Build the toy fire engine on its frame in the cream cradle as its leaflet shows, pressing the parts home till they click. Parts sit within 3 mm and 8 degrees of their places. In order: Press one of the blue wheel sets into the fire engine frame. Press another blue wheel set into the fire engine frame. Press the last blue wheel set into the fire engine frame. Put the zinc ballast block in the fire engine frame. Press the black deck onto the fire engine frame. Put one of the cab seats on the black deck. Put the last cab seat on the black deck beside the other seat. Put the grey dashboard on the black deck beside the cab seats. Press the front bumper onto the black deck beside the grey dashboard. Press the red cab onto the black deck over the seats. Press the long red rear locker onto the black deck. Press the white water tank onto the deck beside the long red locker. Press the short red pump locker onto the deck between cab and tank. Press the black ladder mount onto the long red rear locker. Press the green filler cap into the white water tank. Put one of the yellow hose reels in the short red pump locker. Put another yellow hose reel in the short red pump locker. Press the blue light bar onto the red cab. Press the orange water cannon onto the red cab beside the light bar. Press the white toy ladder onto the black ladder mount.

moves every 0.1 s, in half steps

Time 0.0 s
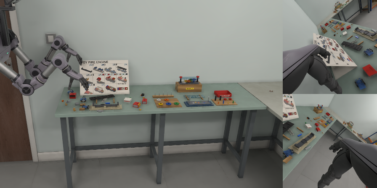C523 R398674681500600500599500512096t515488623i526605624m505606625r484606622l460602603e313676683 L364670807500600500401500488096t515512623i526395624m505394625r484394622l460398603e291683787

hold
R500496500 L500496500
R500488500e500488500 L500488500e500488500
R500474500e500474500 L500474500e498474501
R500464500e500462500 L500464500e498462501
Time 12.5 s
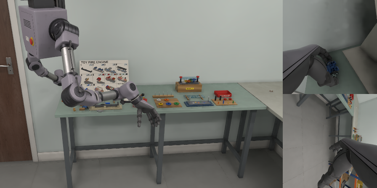C523 R512687580518576438575530559096t515488623i526605624m505606625r484606622l460602603e424629545 L356730814541591509520500402062t515492625i524415626m505415625r489460566l473462560e314645722

hold
hold
L498500499t500498500i500501500m500502500
Lt500495500i500504500m500505500
hold
Lt500496500i500504500m500505500
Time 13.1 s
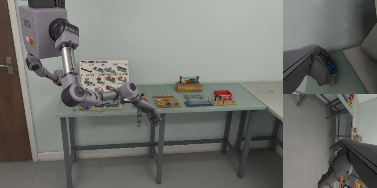C523 R512687580518576438575530559096t515488623i526605624m505606625r484606622l460602603e424629545 L356730813541591509521500402054t515487625i524418626m505419625r489460566l473462560e314645722

Lt500496500i500505500m500505500
Lt500496500i500505500m500505500
Lt500496500i500505500m500505500
L500498500t500496500i499505500m500505500
L500492500t500501500i499506500m500499500
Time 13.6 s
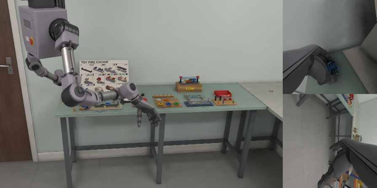C523 R512687580518576438575530559096t515488623i526605624m505606625r484606622l460602603e424629545 L356730813541591509521500402045t515485625i523424626m505425625r489460566l473462560e314645722

L500482500t500497500i500502500m500501500
L499466498t500489498i500504499m500504499r500500498l500500498
L499452490499500502500t501481497i500506499m500508498r500500497
L496446464496502509500t501481496i499508498l500500497
L496446435497504518500t502482496i499510498m500510497r500500497
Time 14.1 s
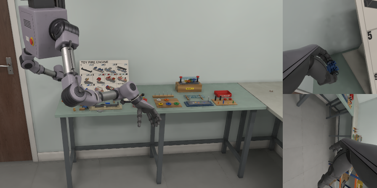C523 R512687580518576438575530559096t515488623i526605624m505606625r484606622l460602603e424629545 L355719808536593507520500402043t515483624i523425625m505424625r489460563l473462557e303641719

L492460409496506522500t502482497r500500497l500500498
L494474398495506524500m500510498l500500498
L495484402495506524500r500500497l500500498
L495488412496506522500
L496492435497504518500r500499497l500499498
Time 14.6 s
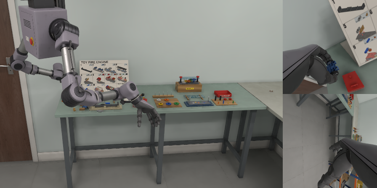C523 R512687580518576438575530559096t515488623i526605624m505606625r484606622l460602603e424629545 L353713785518598503515501401043t515483624i523425625m505425625r489460559l473462554e293639705

L497494455497502511500
L500498479
Lr500499498l500499498
hold
hold
hold
